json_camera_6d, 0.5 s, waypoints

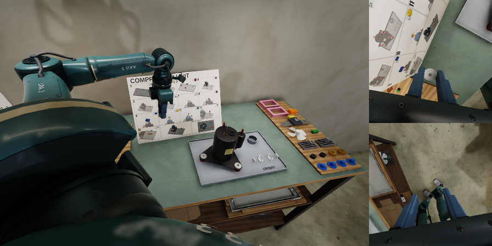R 470 276 102, 0 76 66, 12 65 -75, 48. L -90 -40 621, -10 77 63, 40 61 -69, 23. Base. Head 48 41. Camera 553, 0 -75 -66
{"right": {"position": [0.470, 0.276, 0.102], "rotation": [0.993, -0.073, 0.091, 0.116, 0.651, -0.750], "gripper": 0.048}, "left": {"position": [-0.090, -0.040, 0.621], "rotation": [0.914, -0.183, 0.363, 0.395, 0.610, -0.687], "gripper": 0.023}, "base": [0.000, 0.000, 0.000], "head": [0.843, 0.721]}

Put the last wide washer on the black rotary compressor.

{"right": {"position": [0.470, 0.276, 0.102], "rotation": [0.993, -0.072, 0.091, 0.116, 0.651, -0.750], "gripper": 0.048}, "left": {"position": [0.097, -0.038, 0.613], "rotation": [0.543, -0.430, 0.721, 0.835, 0.365, -0.411], "gripper": 0.000}, "base": [0.000, 0.000, 0.000], "head": [0.842, 0.721]}
